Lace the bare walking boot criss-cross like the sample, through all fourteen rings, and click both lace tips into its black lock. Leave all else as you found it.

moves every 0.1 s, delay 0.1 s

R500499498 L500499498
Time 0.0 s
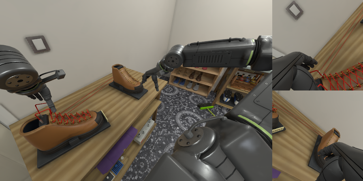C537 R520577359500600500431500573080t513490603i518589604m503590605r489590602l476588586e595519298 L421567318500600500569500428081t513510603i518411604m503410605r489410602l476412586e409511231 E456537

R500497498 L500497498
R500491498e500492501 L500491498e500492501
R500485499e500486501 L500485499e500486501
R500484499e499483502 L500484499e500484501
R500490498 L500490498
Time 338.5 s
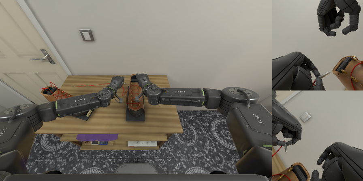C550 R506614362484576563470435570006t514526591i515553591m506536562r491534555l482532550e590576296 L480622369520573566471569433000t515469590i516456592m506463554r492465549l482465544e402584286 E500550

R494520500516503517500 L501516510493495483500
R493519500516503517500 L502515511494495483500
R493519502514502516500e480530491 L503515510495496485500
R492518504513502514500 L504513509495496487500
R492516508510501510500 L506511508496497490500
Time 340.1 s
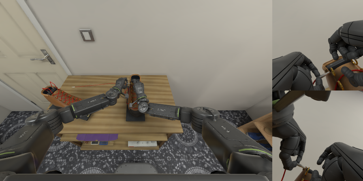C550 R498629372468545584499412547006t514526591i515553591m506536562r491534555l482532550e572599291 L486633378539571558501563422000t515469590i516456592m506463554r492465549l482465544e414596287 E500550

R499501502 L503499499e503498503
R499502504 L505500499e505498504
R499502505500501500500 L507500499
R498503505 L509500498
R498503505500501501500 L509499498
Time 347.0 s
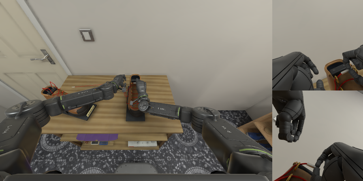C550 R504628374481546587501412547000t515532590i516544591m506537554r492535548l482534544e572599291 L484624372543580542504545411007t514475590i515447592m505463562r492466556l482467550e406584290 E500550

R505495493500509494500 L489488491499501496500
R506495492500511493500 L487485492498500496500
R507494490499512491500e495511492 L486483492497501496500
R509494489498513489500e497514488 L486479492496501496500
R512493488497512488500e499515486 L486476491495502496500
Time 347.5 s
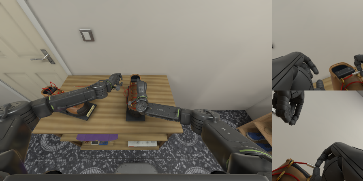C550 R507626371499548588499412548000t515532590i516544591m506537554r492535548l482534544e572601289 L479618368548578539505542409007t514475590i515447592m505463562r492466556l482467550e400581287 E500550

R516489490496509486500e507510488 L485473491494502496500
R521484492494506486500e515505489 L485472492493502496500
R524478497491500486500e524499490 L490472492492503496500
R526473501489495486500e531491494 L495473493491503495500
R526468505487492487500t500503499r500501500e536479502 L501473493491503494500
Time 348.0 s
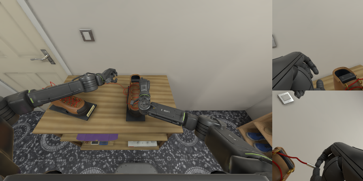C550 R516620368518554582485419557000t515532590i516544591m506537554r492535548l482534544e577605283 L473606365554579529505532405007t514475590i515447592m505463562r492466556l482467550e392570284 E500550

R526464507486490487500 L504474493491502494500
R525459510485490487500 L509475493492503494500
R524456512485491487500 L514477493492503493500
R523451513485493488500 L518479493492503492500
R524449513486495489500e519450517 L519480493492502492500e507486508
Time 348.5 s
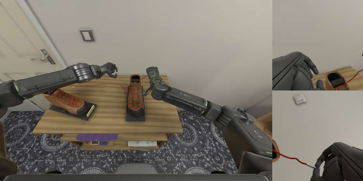C550 R527603372520568571462439569000t515531590i516544591m506537554r492536548l482534544e592591286 L476595362563576516503518402007t514475590i515447592m505463562r492466556l482467550e390560284 E500550

R528449511488497491500e518451512 L518482494492502493500
R532450508490500494500 L518484494493502494500
R533455504493502497500 L515487495494502495500
R531461501495502499500 L512489496496501496500
R524472499 L509492497497501496500
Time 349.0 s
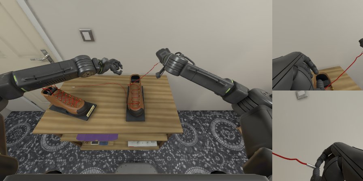C550 R540582376526576560455455577000t514531590i516544591m506537554r492536548l482534544e601572290 L484588359571571506502507400007t514475590i515447592m505463562r492466556l482467550e392555288 E500550

R516481499499501500500 L508494497
R508491499 L505496497499500498500
L502498498499500499500
hold
hold
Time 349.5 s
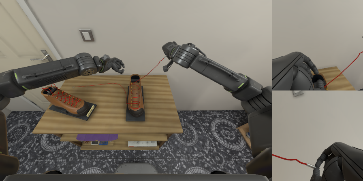C550 R546576376526577558455456578000t514531590i516544591m506537554r492536548l482534544e605567288 L486586359573568504501504400007t514475590i515447592m505463562r492466556l482467550e393555289 E500550

R500499498
hold
hold
hold
L499500498
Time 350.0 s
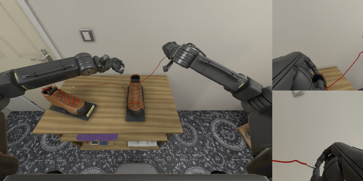C550 R546576376527577558455456578000t514531590i516544591m506537554r492536548l482534544e605567288 L486586359573568504501504400007t514475590i515447592m505463562r492466556l482467550e394555289 E500550

R499499499
hold
hold
hold
hold
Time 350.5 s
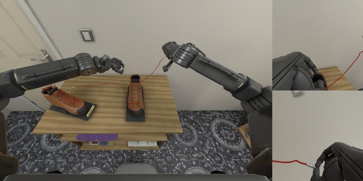C550 R545576376527577558455456578000t514531590i516544591m506537554r492536548l482534544e605567289 L486586359573568504501504400007t514475590i515447592m505463562r492466556l482467550e393555289 E500550

hold
L500499499
R499500498
R493504495503499502500
R486508491507498504500
R477513487511496506500
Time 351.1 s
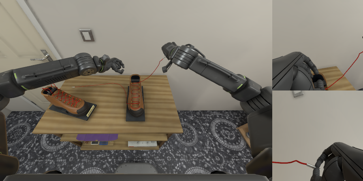C550 R544577375525576560455454577000t514531590i516544591m506537554r492536548l482534544e604568289 L486586359573568504501504400007t514475590i515447592m505463562r492466556l482467550e393555289 E500550

R471517484513495507500
R467520483515494508500e493530494
R465520482516493509500 L501501499
R464521481516493510500 L507507499
R464521481516493510500 L515513499
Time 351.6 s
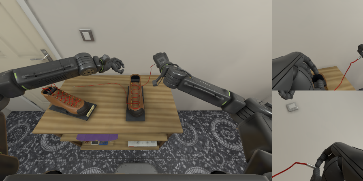C550 R530584370512563577456434561000t514531590i516543591m506537554r492536548l482534544e602579286 L486586359573568504501504400007t514475590i515447592m505463562r492466556l482467550e393554289 E500550

R464522481516493510500 L522518499
R465521482516493509500 L526518499
R468520484515494508500e478534488 L526515500
R472517486513495507500e480527490 L525512500
R479513488510496506500 L521508499
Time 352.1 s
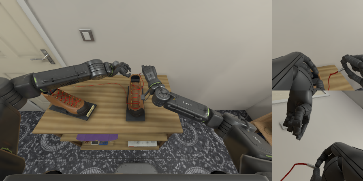C550 R514593363496544590462416539000t514531590i516543591m506537554r492536548l482534544e594597281 L496594359573568503501504400007t514475590i515447592m505463562r492466556l482467550e399560294 E500550

R486508491507497504500 L518506499
R493504495 L514503499
L510502499
hold
hold
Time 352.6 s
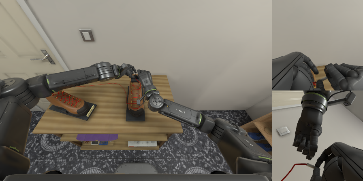C550 R509596361491537593465412531000t514531590i516543591m506537554r492536548l482534544e589603278 L503597359573568504501504400007t514475590i515447592m505463562r492466556l482467550e405564297 E500550

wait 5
R500498500
hold
R500499499
hold
hold
L502502499501502500500
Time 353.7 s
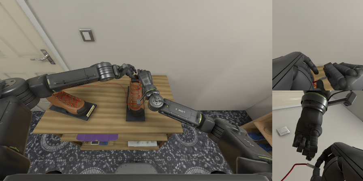C550 R509596361491537593464412531000t514531590i516543591m506537554r492536548l482534544e589603278 L503597359573568504501504400007t514475590i515447592m505463562r492466556l482467550e405564297 E500550

L504504500502503500500
L506506501503505500500
L507506502504505500500
L506505501503505500500
L504504500502503500500
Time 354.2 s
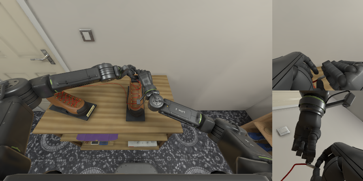C550 R509596361491537593464412531000t514531590i516543591m506537554r492536548l482534544e589603278 L505598360573568502496507400007t514475590i515447592m505463562r492466556l482467550e406565298 E500550

L502502499501502500500
Rt501504498
hold
hold
Lt500496500i500505500
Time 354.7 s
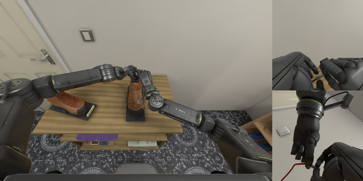C550 R509596361491537593464412531000t515531590i516543591m506537554r492536548l482534544e589603278 L506600360573568501493509401007t514475590i515447592m505463562r492466556l482467550e407565298 E500550

hold
Li500505500
Lt500497501i501505500
Lt500498500i501505499
Lt500497500i501505499
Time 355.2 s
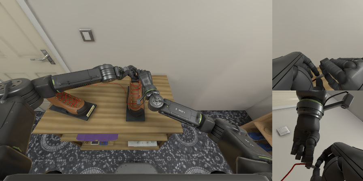C550 R509596361491537593464412531000t515531590i516544591m506537554r492536548l482534544e589603278 L506600360573568501493509401000t514471591i515453592m505463562r492466556l482467550e407565298 E500550

Lt500500499i500502499r500500499
Lt501497498i501503498m500500497r500500497l500500498
hold
Lt501495498i501504498l501500498
Lm500500497r500500498l501499498
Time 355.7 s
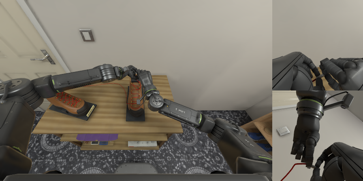C550 R509596361491537593464412531000t515531590i516543591m506537554r492536548l482534544e589603278 L506600360573568501493509401000t515470590i516455592m505463560r492466553l482467548e407565298 E500550

Lr500500498
Lm500500497r500500498l500500498
Lm500500497r500500498l500500498
Rt501502499i500498499
Rt499500500i500499500
Rt500499500i500501500 Li500505498m500499499r500499499l500499499
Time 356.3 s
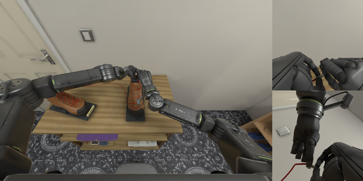C550 R509596361491537593464412531000t515531590i516544591m506537554r492536548l482534544e589603278 L506600360573568501493509401000t515469590i517455592m505463555r492466550l482466545e407565298 E500550

Rt500498500i500502500
Rt500498500i500503500
Rt500497500i500503500 Lr499499499
Rt500495500i499507500m500499503r500499502l500499502
Rt500497500m500500505r500499504l501498502
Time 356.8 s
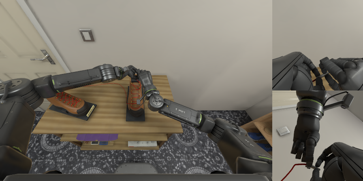C550 R509596361491537593464412531001t514528590i516547591m506537554r492536548l482534544e589603278 L506600360573568501493509401000t515469590i516455592m505462554r492465549l482465544e407565298 E500550

Rt500499500m500500505r500500503l500499504
Rm500500504r500500503
Rm500500503l500500502
Rl500500501
Rr500500502l500500501
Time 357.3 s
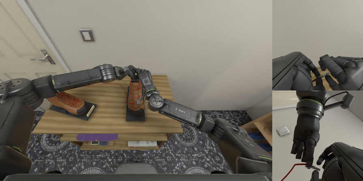C550 R509596361491537593464412531006t514526590i515552591m506537561r492535553l482533548e589603278 L506600360573568501493509401000t515469590i516455592m505462554r491465548l482465544e407565298 E500550

Rl500500501
Rl500500501
Rr500499501l500500501
R501498498 L497500499
R503497496 L491500499
R505496495 L485499500502500501500e490491495
R506496494500500501500 L481496501504501503500e488487494
R508495494501500502500 L481492504507503506500e492484497
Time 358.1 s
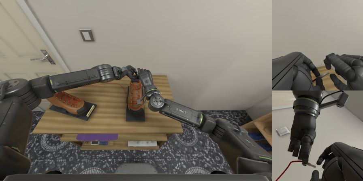C550 R510595360491537593464412531006t514526590i515552591m506537562r492534556l482533550e590602278 L503600360573568501493509401000t515469590i516455592m505462554r491465548l482465544e405564297 E500550

R511495494501500502500 L484488507509505510500e495482499
R515497496501500504500 L488485509512506512500e498481501
R521499500501500506500 L491483510514506514500e501478503
R526501503501500508500 L492482511515506515500e502479503
R528503506501500510500 L493481512516507515500e503479504
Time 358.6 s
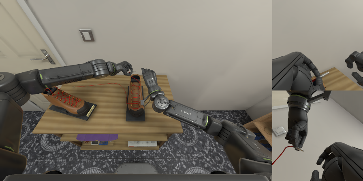C550 R515594358489535593469410530006t514526590i515552591m506537562r492534556l482533550e595602275 L496595364563577508484523404000t515469590i516455592m505462554r491465548l482465544e403556297 E500550

R529505507500500511500 L493481512516507515500
R528507508499500512500 L493481511516507515500
R524509509497500511500 L493482510516507515500
R519511509495500511500 L493482511516507515500
R513512508492500510500 L493482511515507515500t500497499i501505497
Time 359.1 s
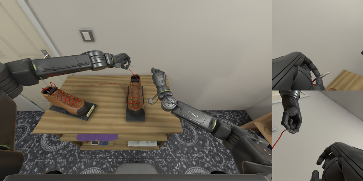C550 R527597362483534593484406531006t514526590i515552591m506537562r492534556l482533550e600601269 L492588370546586523467540415000t515469590i516455592m505462554r491465548l482465544e403548297 E500550

R509513507490500509500 L493482511515506515500
R505513506489500508500 L493483510515506515500
R502514505488500507500 L492483510516507515500
R500515505487500507500e498497506 L492484510516507515500
R499515505487500507500e499496507 L492487510516507515500
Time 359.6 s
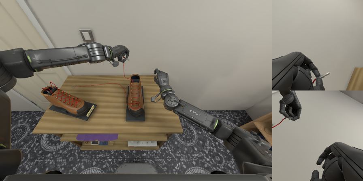C550 R531603365477544587497411545006t514526590i515552591m506537562r492534556l482533550e600602268 L488580376528587540448549430000t514470591i516456592m505462554r491465548l482465544e405541297 E500550

R499516506487500507500 L492492508516507515500
R500515506487500506500 L492498506516507514500
R500515506486500506500 L491503505515507514500
R499515505486500507500 L490508504515506515500
R499516505486500507500 L490509503516506515500
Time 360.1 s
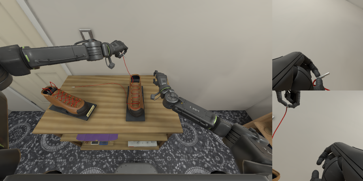C550 R531611368472558576506422562006t514526590i515552591m506537562r492534556l482533550e599600271 L484577381515580558430550450000t514470591i516456592m505462554r491465548l482465544e404539297 E500550

R500516505487500507500 L490511502516507515500
R500515505487499507500 L491511503516507514500
R500515505487499507500 L491511503515507515500
R500515506486500506500 L490511503515507515500
R500516506486500506500 L490512503515507515500
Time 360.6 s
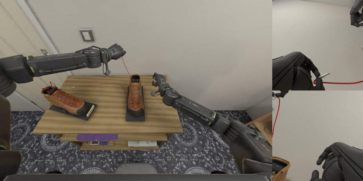C550 R530619371464569563514437577006t514526590i515552591m506537562r492534556l482533550e599599274 L480581384505565576415542469000t514470591i516456592m505462554r491464548l482465544e402546296 E500550

R500516506486500506500 L493516503516507515500
R500516506487500507500 L497521504516507514500
R500515506487500507500e497490512 L502529504516507514500
R500516505487500507500e497489513 L508537505516507515500
R500516506487499507500 L513543505515506514500
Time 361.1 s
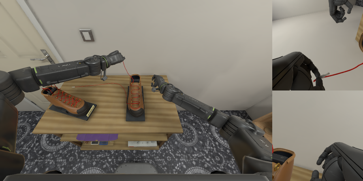C550 R530627373456576547519457588006t514526590i515552591m506537562r492534556l482533550e597596278 L477589386502546589404527488000t514470591i516456592m505462554r491464548l482465544e401557295 E500550

R500516506486499507500 L517545504514506513500
R500516506487500506500 L520542501512505511500t501495498
R499517506488500506500 L524536496509503508500e523538501
R496518506489500506500 L527530492505502505500
R494519506489500505500 L528525489
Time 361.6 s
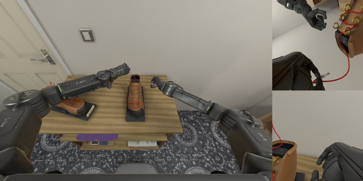C550 R529635376447579531523477595006t514526590i515552591m506537562r492534556l482533550e596592283 L485608388503527596400509500000t514470591i516456592m505462554r491464548l482465544e409577295 E500550

R492519505491500504500 L526522489
R490519505494500503500 L522519490
R489518504496500502500 L516516492501500500500
R488516504497500501500 L509514495
R489513503 L503511497
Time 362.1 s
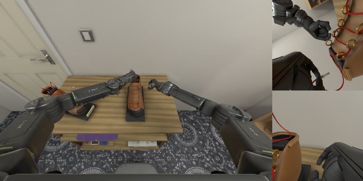C550 R525644379442578521523491597006t514526590i515552591m506537562r492534556l482533550e589591288 L496618384503525597400507501000t514470591i516456592m505462554r491464548l482465544e416586296 E500550

R491510502 L500508498
R493506501500500500500
R497503500
R499501499
hold
